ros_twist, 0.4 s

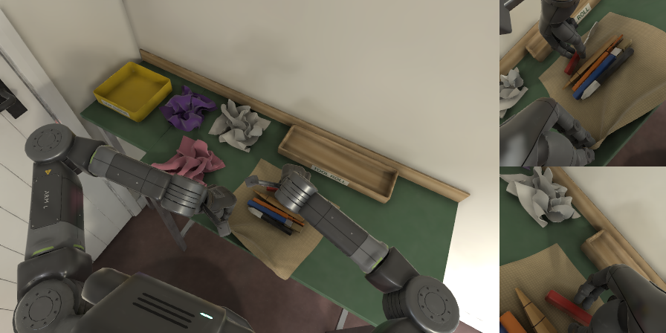R 562 13 25, 0 -1 -100, 96 28 0, 25, tips 15 27 125, 24 67 125, 6 67 126, -10 40 66, -21 39 60. L 390 123 34, -19 0 -98, -95 25 19, 0, tips 14 -38 125, 23 -48 125, 6 -49 126, -10 -43 56, -22 -42 51. Base. Camera 164 -59 775, 47 23 -85, 49 -87 4

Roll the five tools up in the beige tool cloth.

right_twist: {linear: {x: 0.007, y: 0.002, z: -0.010}, angular: {x: 0.00, y: 0.00, z: 0.00}}
right_gripper: {position: 0.025}
right_thumb: {thumb_x: 0.000, thumb_y: 0.000, thumb_z: 0.000}
right_index: {index_x: 0.000, index_y: 0.000, index_z: 0.000}
right_middle: {middle_x: 0.000, middle_y: 0.000, middle_z: 0.000}
right_ring: {ring_x: 0.000, ring_y: 0.000, ring_z: 0.000}
right_little: {little_x: 0.000, little_y: 0.000, little_z: 0.000}
left_twist: {linear: {x: 0.000, y: 0.000, z: 0.000}, angular: {x: 0.00, y: 0.00, z: 0.00}}
left_gripper: {position: 0.000}
left_thumb: {thumb_x: 0.000, thumb_y: 0.000, thumb_z: 0.000}
left_index: {index_x: 0.000, index_y: 0.000, index_z: 0.000}
left_middle: {middle_x: 0.000, middle_y: 0.000, middle_z: 0.000}
left_ring: {ring_x: 0.000, ring_y: 0.000, ring_z: 0.000}
left_little: {little_x: 0.000, little_y: 0.000, little_z: 0.000}
cmd_vel: {linear: {x: 0.000, y: 0.000}, angular: {z: 0.000}}
